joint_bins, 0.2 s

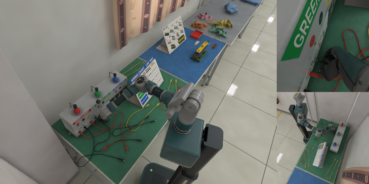R joints 76 32 -106 82 -123 65 8, 633 -124 31, 58 36 -73, -26 -77 -58, 0, tips 18 36 106, 19 57 107, 7 45 63, -10 43 56, -22 42 51. Torso joints 748. Base. Camera 135 476 1249, 19 -62 -76, -94 -35 5

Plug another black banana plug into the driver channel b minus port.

128 128 128 127 129 128 127 1 128 132 125 128 124 125 128 128 128 128 128 128 128 128 128 128 128 128 128
